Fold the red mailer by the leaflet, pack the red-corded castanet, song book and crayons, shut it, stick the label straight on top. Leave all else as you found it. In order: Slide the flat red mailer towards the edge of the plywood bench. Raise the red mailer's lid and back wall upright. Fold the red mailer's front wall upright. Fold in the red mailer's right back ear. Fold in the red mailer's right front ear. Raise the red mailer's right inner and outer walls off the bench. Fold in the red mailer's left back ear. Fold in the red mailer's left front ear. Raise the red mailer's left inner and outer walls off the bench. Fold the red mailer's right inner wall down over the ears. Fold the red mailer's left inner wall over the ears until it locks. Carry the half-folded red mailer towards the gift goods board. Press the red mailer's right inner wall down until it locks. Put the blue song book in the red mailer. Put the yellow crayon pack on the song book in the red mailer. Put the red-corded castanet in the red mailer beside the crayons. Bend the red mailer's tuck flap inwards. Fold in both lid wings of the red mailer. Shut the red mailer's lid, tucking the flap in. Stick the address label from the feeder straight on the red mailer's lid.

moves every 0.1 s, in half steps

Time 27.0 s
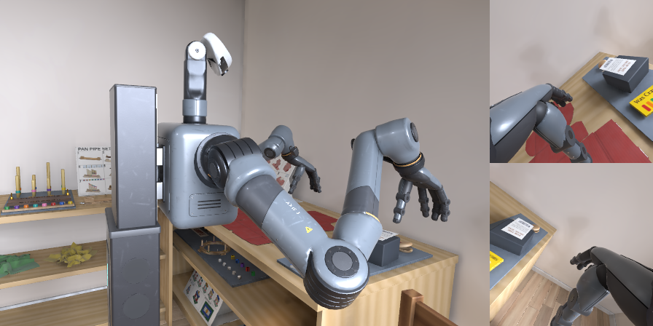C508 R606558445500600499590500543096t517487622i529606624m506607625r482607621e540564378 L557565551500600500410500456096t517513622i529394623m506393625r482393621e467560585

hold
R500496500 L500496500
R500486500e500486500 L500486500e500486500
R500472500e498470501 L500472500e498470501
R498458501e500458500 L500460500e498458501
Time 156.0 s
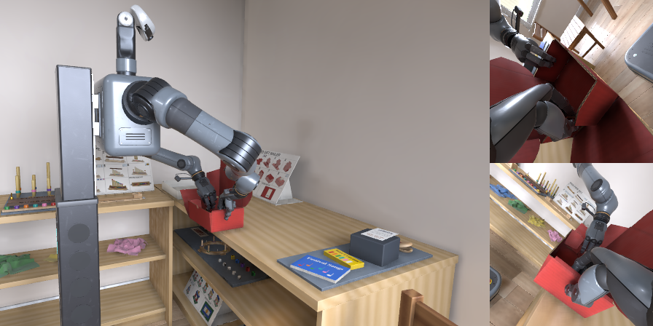C508 R481601574490598515445482581004t516539621i525560624m506560624r487542558e498524467 L460605624521593531441487580000t517460623i524446625m506447624r486457557e354529638

R501498504498500501500
R500498506489500493500
R497500505483500491500
R497502505482500489500
R497502505484500490500
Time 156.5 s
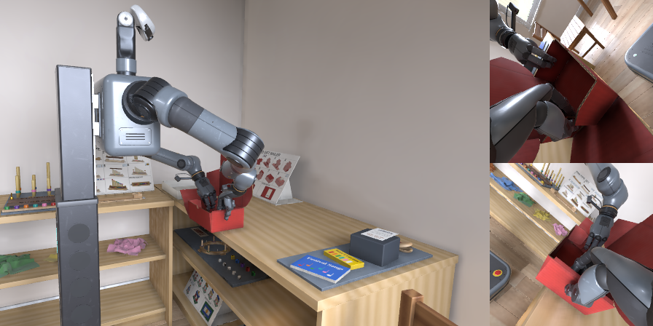C508 R481602574497600505444494582003t516540621i525559624m506559624r486543556e500522471 L460605624521593531441487580000t517460623i524446625m506447624r486457557e354529638

R499500504488502493500
R499500504
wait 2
R501502502t505527487i499486494m500486492
R499506502t504520491i499490496m500489494
R498512501t503516494i499492497m500491496
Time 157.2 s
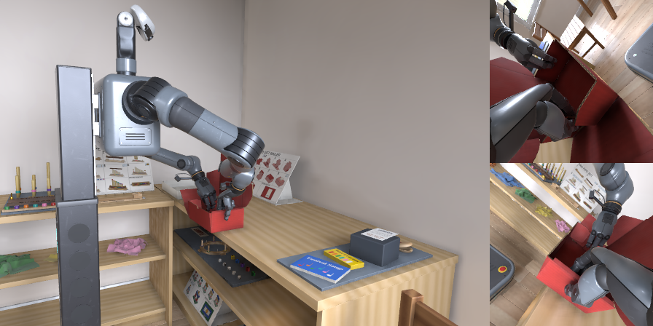C508 R481602574500600500444500583004t516539622i525559623m506559623r486543556e500522473 L460605624521593531441487580000t517460623i524446625m506447624r486457557e354529638

R498518501500502500500t503513495i499493497m500493496
R499520498t502512496i500494498m500494497
R499522498498502501500t502511497i500496499
Rt502510497i500497499m500495498
Rm500497500
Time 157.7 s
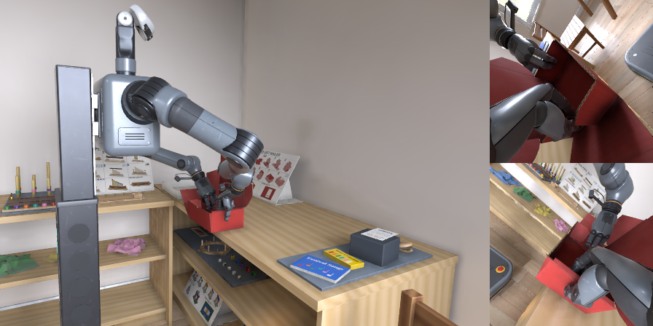C508 R481602575500600501445500584006t516536622i525559623m506558622r486543556e500523473 L460605624522593531441487580000t517460623i524446625m506447624r486457557e354529638

hold
Rt502510497i500498500
Rm500497499
hold
Lt504473486i499518491m500508496
Lt501490497i499506498m500503499
Lt500501500i500499500m500499500
Lt500501500i500498500
Lt500501500i500498500m500498500
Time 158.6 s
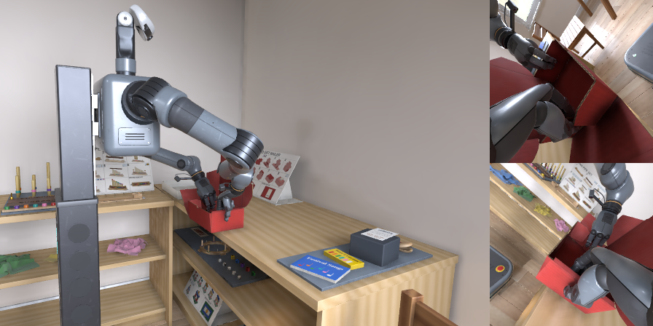C508 R481603575501600501445500584006t516536622i525559624m506559623r486543556e500523473 L460605624521593531441487580000t517462623i524445625m506446624r486457557e354529638

Lt500501500i500497500m500497500
Lt501505500i501494500m500493500r500501501
Lt501507500i501494500m500492500r500501505
Lt500506500r500503507
Lr500502507
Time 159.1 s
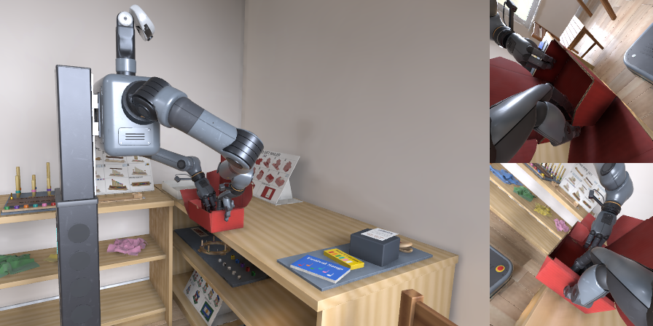C508 R481603575501600501445500584006t516536622i525559624m506559623r486543556e500523473 L459606624521593531441487580015t517469623i525438625m506438624r487459561e354529638

Rt502509497i500498499m500498499 Lt500503500i500497500m500498500r500501505
Lt500504500i500496500m500497500r500500503
hold
Lr500500501
L502500501t500502501i500498500m500497501
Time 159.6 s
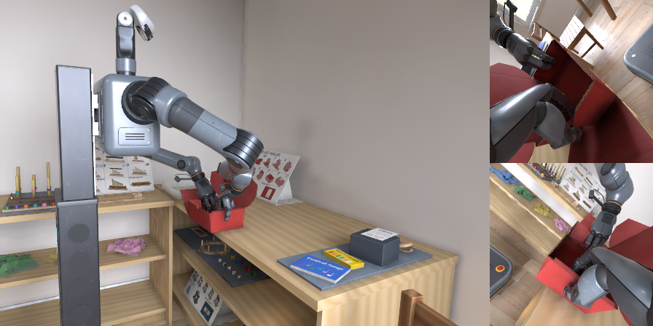C508 R481603575501600501445500584007t517536622i525559623m506559623r486543556e500523473 L459606624521593531441487580022t517473623i525434625m506435624r487460566e354529638

L501488504499500502500
L502472508495500506500t500503500i500497500m500497500
L501456510493502511500i500497500m500497500
L500444513491502513500i500498500m500499500
L496442516489502514500t500504500i500496500m500496500
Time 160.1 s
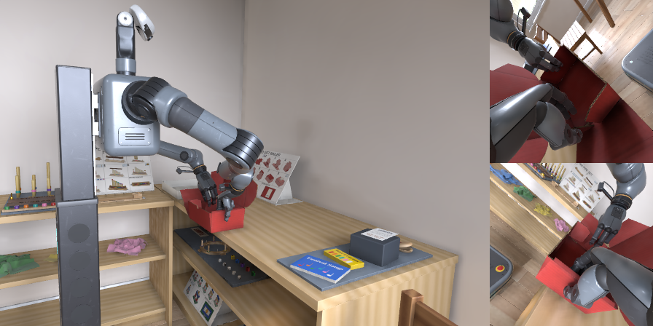C508 R481603575501600501445500584007t517536622i525559623m506559623r486543555e500523473 L459597625515595527443486581030t517477624i526430625m506430625r487460567e355523642

L491448519489500514500t500502500i500498500m500498500
L480458525487500512500t500505500i501494500m500494500
L471468528484500509500t500501500i500498500m500498500
L465474529483500507500t500506500i501494500m500493500
L463476530485502507500t500502500i500499500m500498500
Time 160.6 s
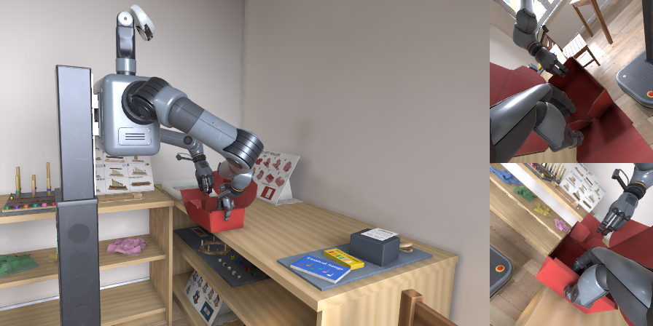C508 R481603575501600501445500584007t517536622i525559623m506559623r486543555e500523473 L452585631507599515444491582039t517481624i526425625m506425625r487460567e353512646

L464476532486502508500t500507500i501494500m500494500
L464478532484500509500t500502500i500499500m500499500
L463478536485500507500t500507500i501493500m500494500
L458482542487500504500t500501500i500498500m500499500
L450490563488498502500t500505500i501495500m500495500
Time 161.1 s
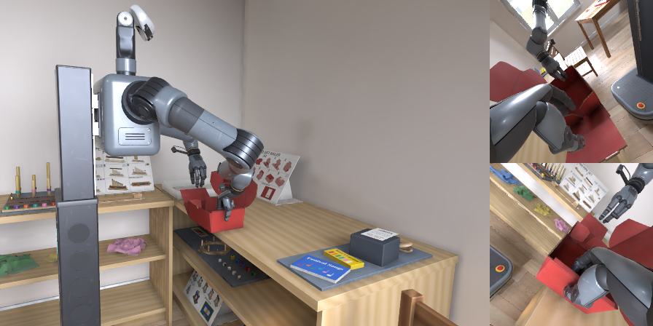C508 R481603575501600501445500584007t517536622i525559623m506559623r486543555e500523473 L441579639502600502445500584053t517488624i527418625m506419625r487460567e347503646

L441500582489498499500
L436504594491498497500
L437508596491498497500
L440520593490498495500e499514498
L448538585488498493500
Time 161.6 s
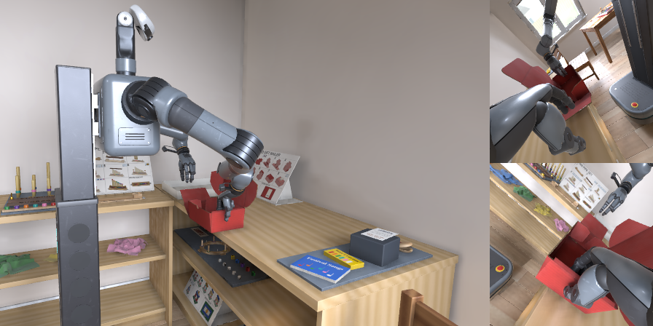C508 R481603575501600501445500584007t517536622i525559623m506559623r486543555e500523473 L426579660506600494444508582058t517491624i527416625m506416625r487460567e343501644

L461562566485498492500
L477578540483498491500
L493574512484500490500
L508554493488502493500
L510530491
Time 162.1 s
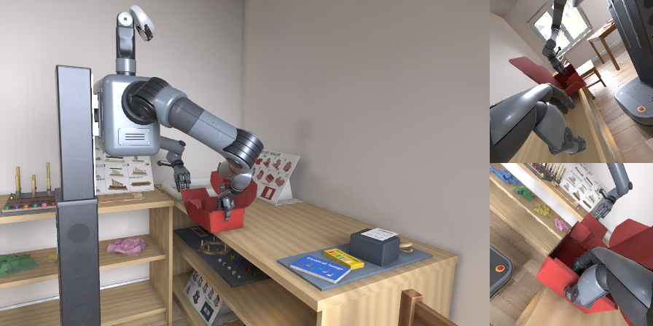C508 R481603575501600501445500584007t517536622i525559623m506559623r486543555e500523473 L419596670516596478445527579058t517491624i527416625m506416625r487460567e351519643

L505512496500500500500
hold
L502500501
L504502499
L508508491498500499500
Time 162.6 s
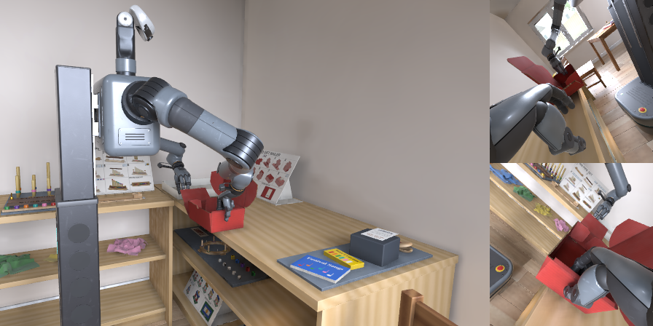C508 R481603575501600501445500584007t517536622i525559623m506559623r486543555e500523473 L420597670516596478445527579058t517491624i527416625m506416625r487460567e351519642

L516516483495500497500
L524524470493500496500
L530524462493500496500
L530508460493500496500e499506496
L526490463494500495500
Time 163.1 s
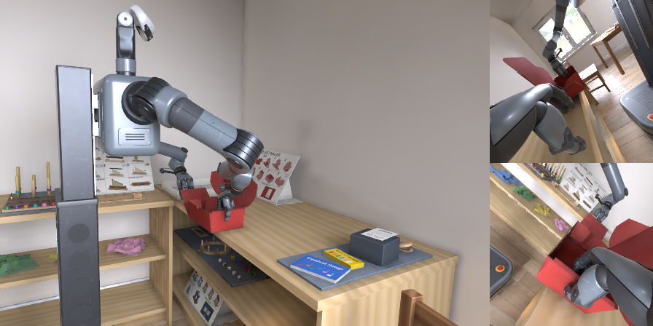C508 R481603575501600501445500584007t517536622i525559623m506559623r486543555e500523473 L426601661519594473446533577058t517491624i527416625m506416625r487460567e352523641

L523474466
L525466465497500497500
L529462464495500497500
L530466462493500496500
L532472455493500496500
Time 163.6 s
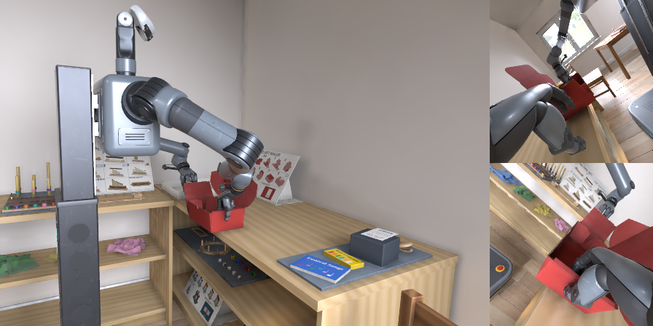C508 R481603575501600501445500584007t517536622i525559623m506559623r486543555e500523473 L432593651522592469447538576058t517491624i527416625m506416625r487460567e348520641

L535476450493500496500
L538474451e496492501
L538474451e497484505
L536476454502502501500e502488506
L535482456505504503500e508494506
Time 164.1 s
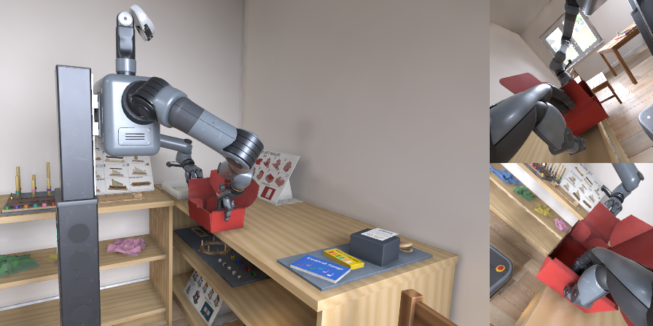C508 R481603575501600501445500584007t517536622i525559623m506559623r486543555e500523473 L441586638523591467448540575058t517491624i527416625m506417625r487460567e347518641

L529486464505504503500m500498500
L522490475503504503500m500497500
L513496488
Lm500496500
hold
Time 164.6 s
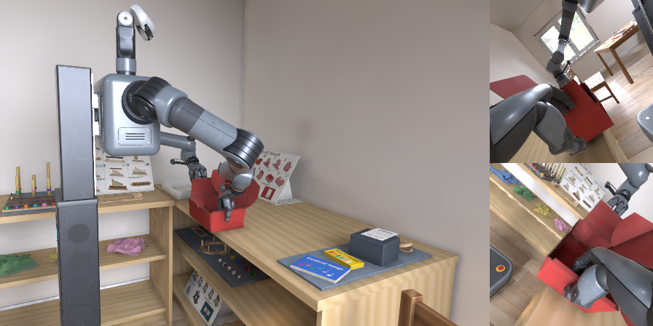C508 R481603575501600501445500584007t517536622i525559623m506559622r486543555e500523473 L446583632521593469450537578058t516491624i527416625m506417625r487460567e349517642

Rt501510497m500498500 Lm500496500
L502502501m500496500
L508502493502500501500
L516504483505500503500
L523506472507500504500
L528510462510500505500
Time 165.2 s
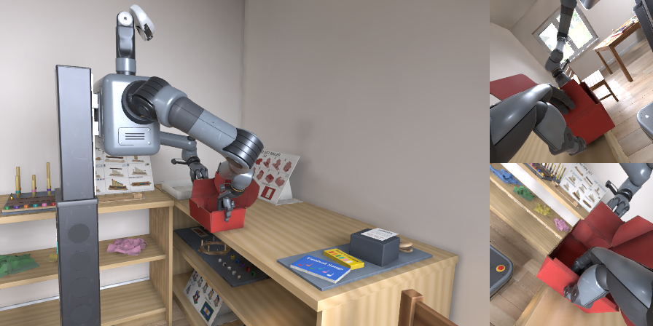C508 R481603575501600501445500584007t517536622i525559623m506559623r486543555e500523473 L448584629520594472449534579058t516491624i527416625m506417624r487460567e350518642

L530516455511502507500m500494500
L529522458511502507500i500497500
L526532463508500506500i501494500
L519538473i501494500
L513534481m500501501e515514500
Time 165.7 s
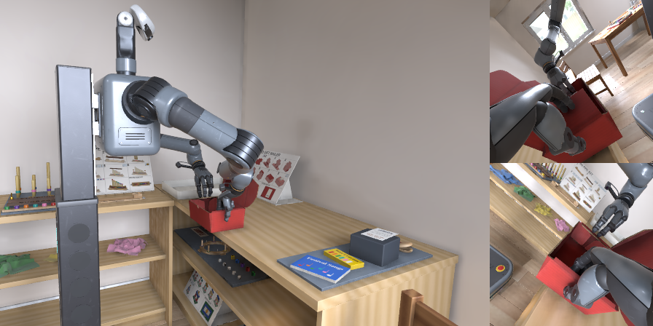C508 R481603575501600501445500583007t517535622i525559623m506559623r486544556e500523473 L454590620515596478448526581061t516491624i527416625m506412624r487460567e355522643

L507526489m500503500e510508499
L505516496m500503500
Li500501500m500502500
Li500502500m500502501
hold
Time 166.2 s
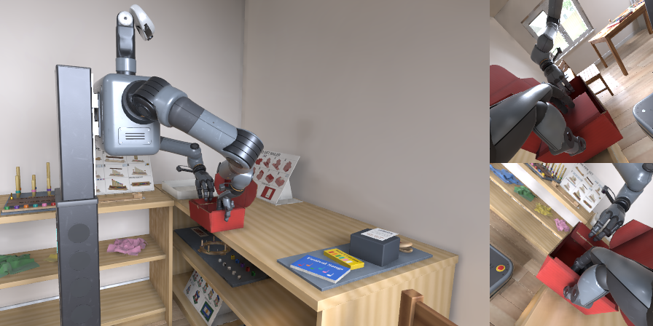C508 R481603575501600501445500583007t517535622i525559623m506559623r486544556e500523473 L455593618515596478448526581060t516491624i527414625m506415624r487460567e356523642

L501504502502500501500t500499500i500502500
L501510502506502505500t500496500m500502500
L499518504508502506500t501490500i500504500m500505499r500500498
L497526505511502509500t501482498i499508499m500509498r500500497
L496528507516502510500t502477496i499512499m500513497
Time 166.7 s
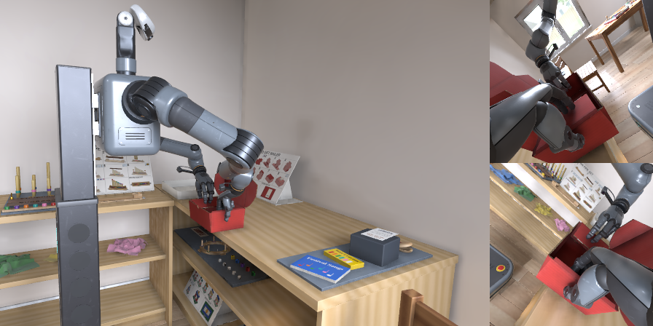C508 R481603575501600501445500583007t517535622i525559623m506559623r486544556e500523473 L455596619511598483448520583048t517483623i527419625m506417624r487460565e358523643

Rm500498499 L497522505515502508500t501479496i499512499m500514498r500500497
L499514502511500507500t501489498i500507499m500508499r500500497
L500512500511500507500t501488498i499510499m500509500
Ri500499500 L502512499511500507500t501492499r500500497
L502510499511500507500t501494499i500506499
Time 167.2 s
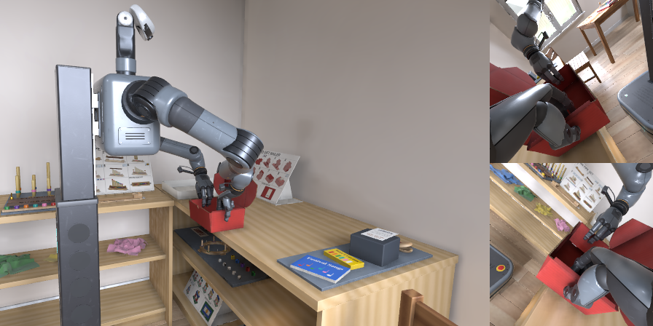C508 R481603575501600500445500583007t517535622i525559623m506558623r486544556e500523473 L454600621504600495447507585023t517470622i526430624m506430623r487460561e359522644

L502510499509500508500t501492499i500505500m500504500r500499497
L501508502508500506500t501493499
L501506502507500504500t501492498i500504499
L501506502506500505500t501486495i500507498m500505498r500499499
L501506502506502505500t501484494i500508497m500507497
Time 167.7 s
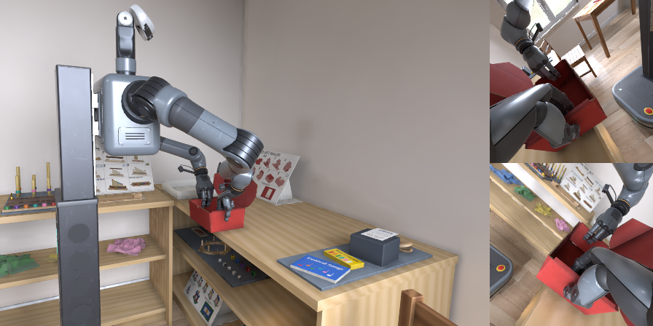C508 R481603575501600500445500583007t517535622i525559623m506558623r486544556e500523473 L453601621500600502447498585015t517466621i525434623m506434623r487459558e361521644

L501506502506502505500t502484495i500508498
L502504499503500503500t502482494i499511497m500510497
L500504500503500503500i499512497
L498504501t502480493i499513497m500511497
Lt503479492i499512497m500511497
